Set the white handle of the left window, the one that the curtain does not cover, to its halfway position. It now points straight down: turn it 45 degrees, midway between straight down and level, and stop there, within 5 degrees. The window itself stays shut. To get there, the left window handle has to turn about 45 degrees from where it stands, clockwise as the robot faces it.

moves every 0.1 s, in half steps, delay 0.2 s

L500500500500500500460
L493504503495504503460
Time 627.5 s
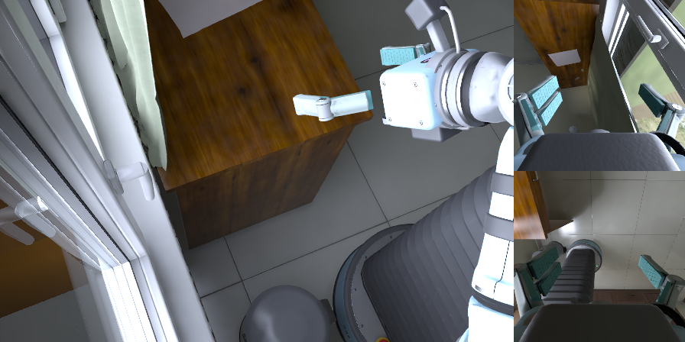C569 R658703455500600500592500538120e680665402 L532626327451575544417476449120e560614251

L485510508489508506460
L472518512482514511460
L463524514477516515460
L459528516473518516465
L459530518471522516500
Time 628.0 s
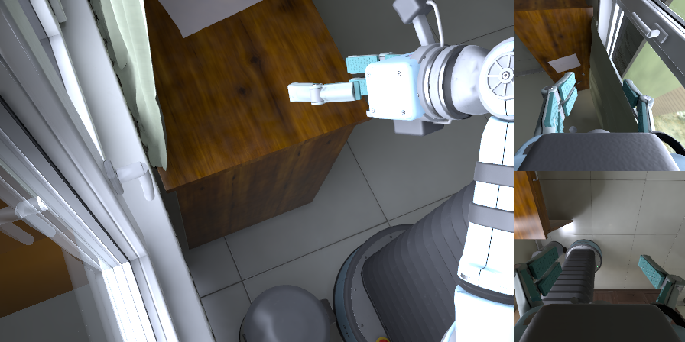C569 R658703455500600500592500538120e680665402 L528629329450577541416467457066e558614253

L459532514471522516500
L462534512471522516500
L462536510469522515500
L462538510469522515500
L462538508470522513500
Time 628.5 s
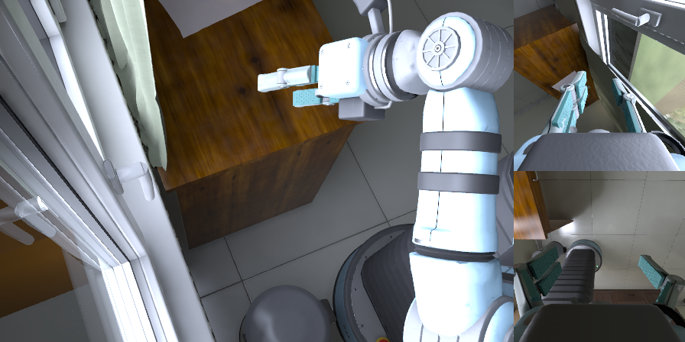C569 R658703455500600500592500538120e680665402 L517637333447579530415449485042e552615260

L463540506470522513500
L465540503470520511500
L465542501468522511500
L468542499468522511500
L468544497468522511500
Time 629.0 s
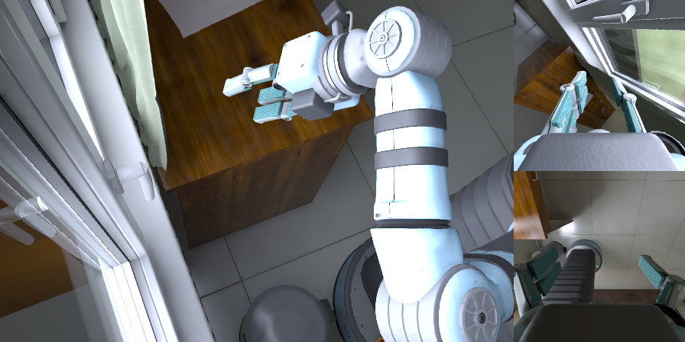C569 R658703455500600500592500538120e680665402 L507648335443580519422440517042e547618266

L470544495468520509500
L471544493469520507500
L473546492467522507500
L473546490467522507500
L474546488467522505500
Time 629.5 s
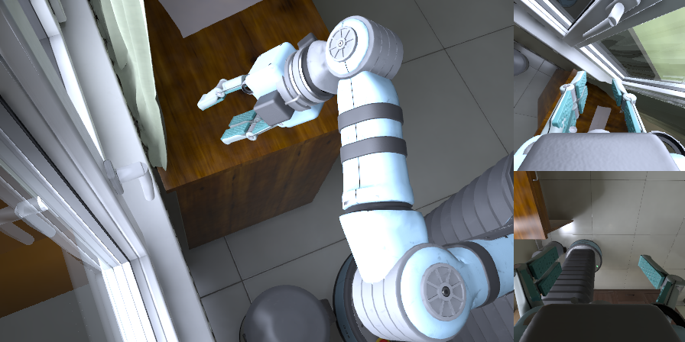C569 R658703455500600500592500538120e680665402 L499660334440579507432444548042e544623270

L476544486467520505500
L476546484467520505500
L478546482465520503500
L479546480465520503500
L481544479465520503500
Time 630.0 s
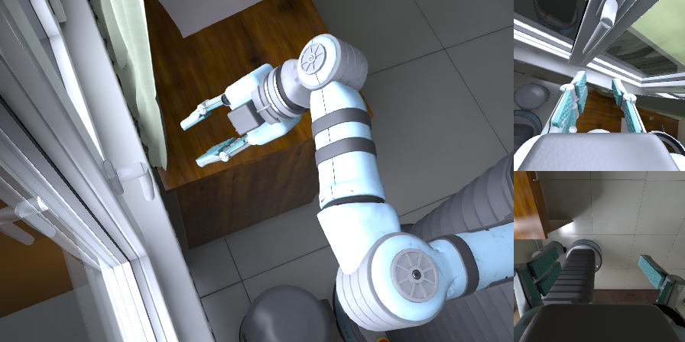C569 R658703455500600500592500538120e680665402 L492672330436577495446460574042e541628274

L481544477467520501500
L484542475466520499500
L486540475468518499500
L488532476472516500500
L493524481480512499500
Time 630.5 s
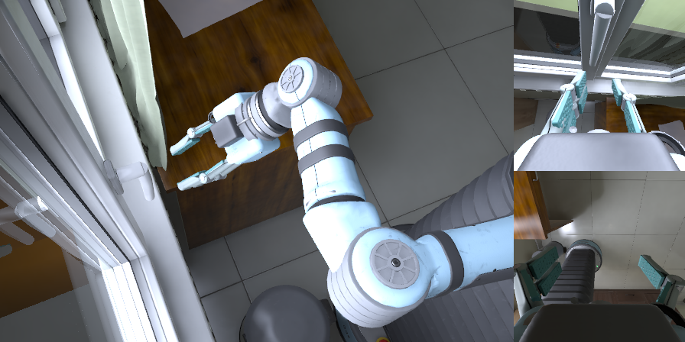C569 R658703455500600500592500538120e680665402 L487684324434573484462486591042e539633276

L494520485484510499500
L497512491490506500500
hold
hold
hold
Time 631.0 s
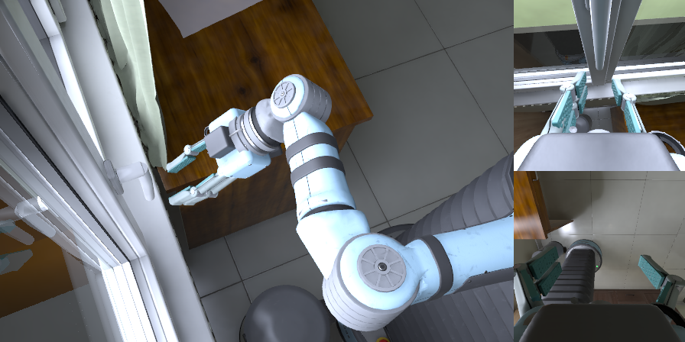C569 R658703455500600500592500538120e680665402 L485689321433571479470500595042e539639275

hold
L481502493
L462504486
L450508482
L452510484
L459508488
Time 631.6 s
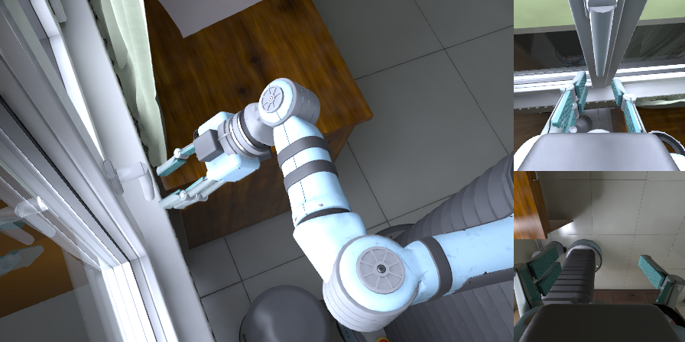C569 R658703455500600500592500538120e680665402 L480690319433571479470500595042e538640275

L471504493
L484500498
L496500499
hold
hold
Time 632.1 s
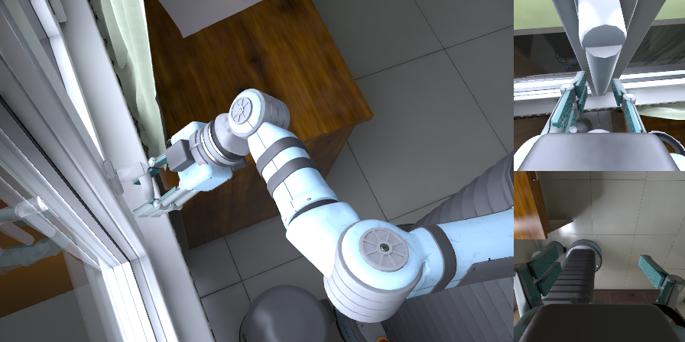C569 R658703455500600500592500538120e680665402 L472692316433571479470500595042e538635278

L500500500500500500460
L500500500500500500460
L500498500500500500460
L500498500500500500468
hold
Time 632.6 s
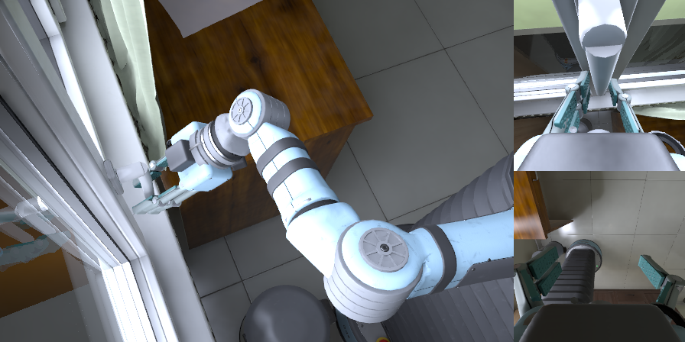C569 R658703455500600500592500538120e680665402 L472692316433571479470500595023e538635278

hold
L503498496498500500500
L506498489490500496500
R502498498 L509498479481500493500
L513496470470500487500
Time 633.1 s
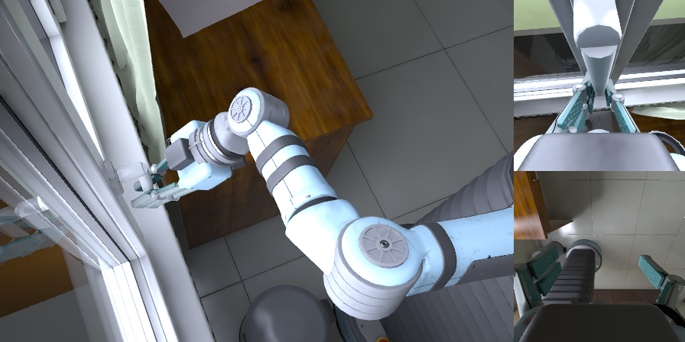C569 R658703455500600500592500538120e680664402 L472692317433571478470501595016e538634278

L516494462460498484500
L516490460458498483500
L514488460458498483500
L514484460458498485500
L514482460458500485500
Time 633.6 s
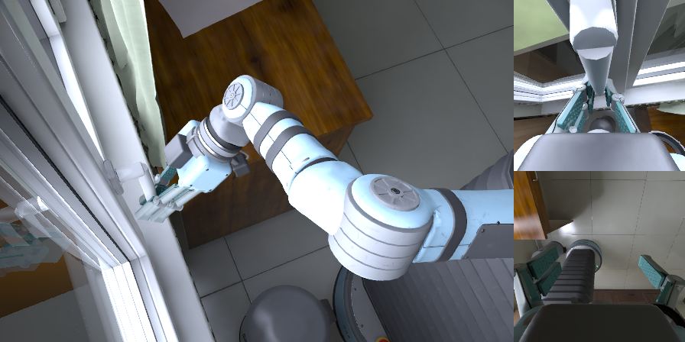C569 R658703455500600500592500538120e680664402 L474691311441570461472528592016e538626286

L514478462458500485500
L514478464458498485500
L511476465459498488500
L511476469463500490500
L508480475471500491500
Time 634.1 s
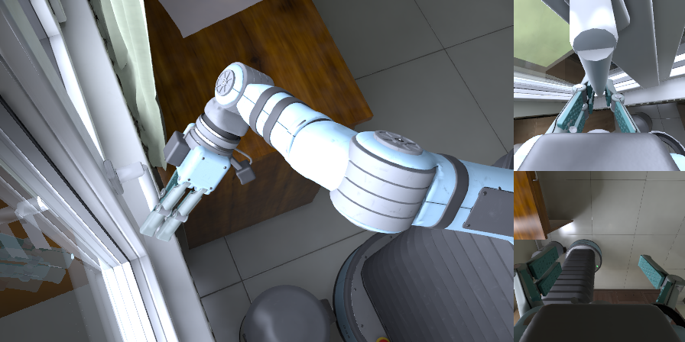C569 R658703455500600500592500538120e680664402 L477687304450561439479560577016e539622297

L507482479477500494500
hold
hold
hold
L504492490494500501540
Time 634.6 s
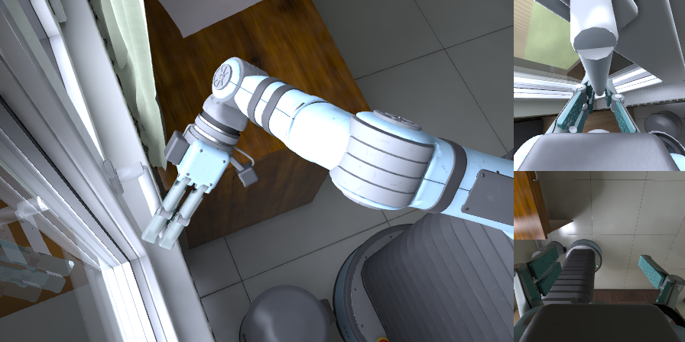C569 R657703455500600500592500538120e680664402 L478684301454554429483573566016e540622303

L504492490496500501540
L505494493496500501540
L508498499498500500538
R500500500 L517496511
R500502502 L529492523
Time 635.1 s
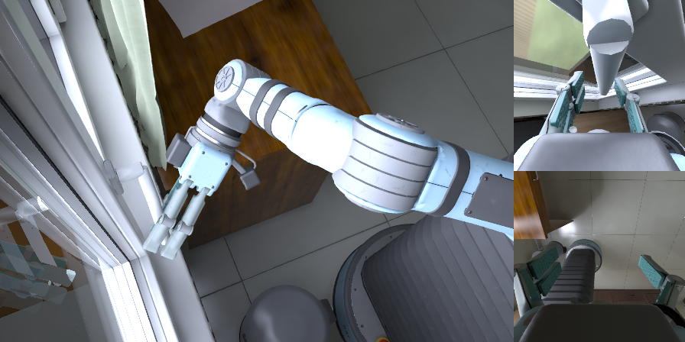C569 R658703454500600500592500538120e680664402 L479683299454552428483574565061e540622303

L548486532
L567482537
L575480536500498500500
L577480536
L575480538
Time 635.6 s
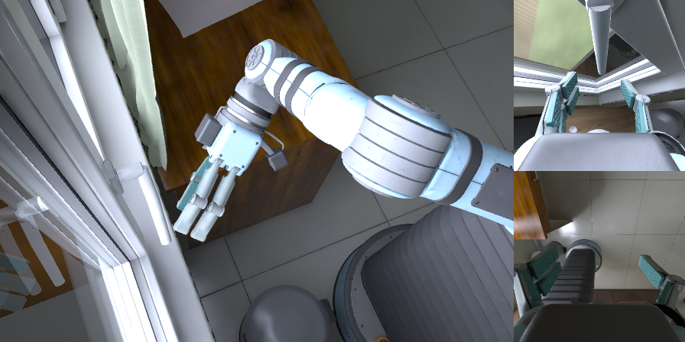C569 R658703455500600500592500538120e680665402 L491680307453551428483574565070e542617305

L573480540
L561484534
L547488526
L526494512
hold
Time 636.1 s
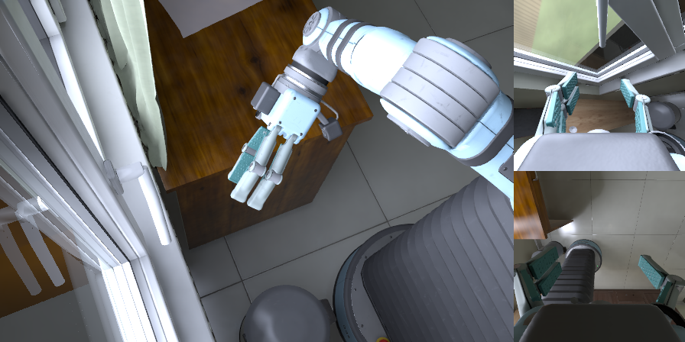C569 R658703455500600500592500538120e680665402 L508676316453551428482575564070e549607314

hold
hold
hold
hold
hold
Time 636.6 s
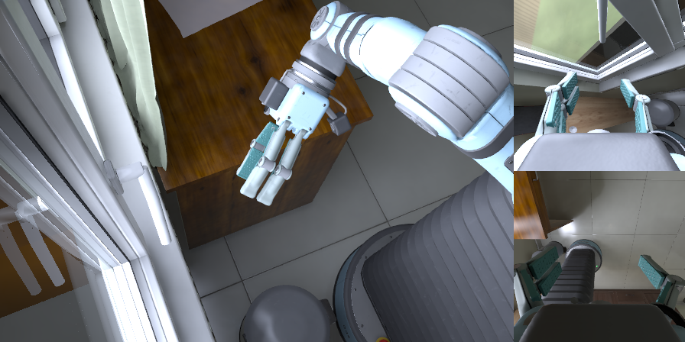C569 R658703455500600500592500538120e680665402 L510675317454552428483574564070e551605317

hold
hold
hold
hold
hold
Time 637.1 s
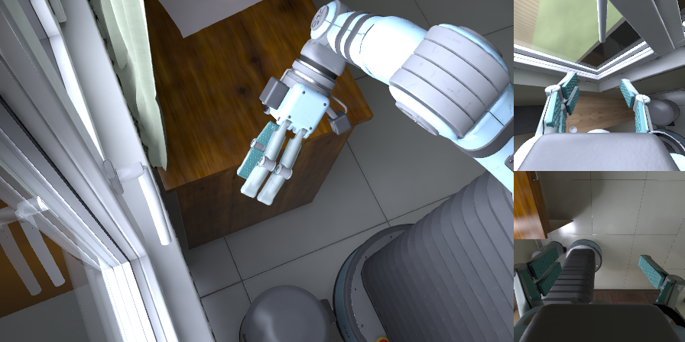C569 R658703455500600500592500538120e680665402 L510675317454552428482574564070e551605316

hold
hold
hold
hold
hold
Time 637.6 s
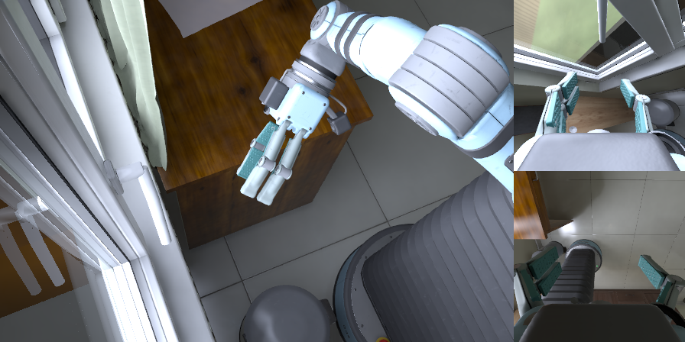C569 R658703455500600500592500538120e680665402 L510675317454552428483574564070e551605317

done
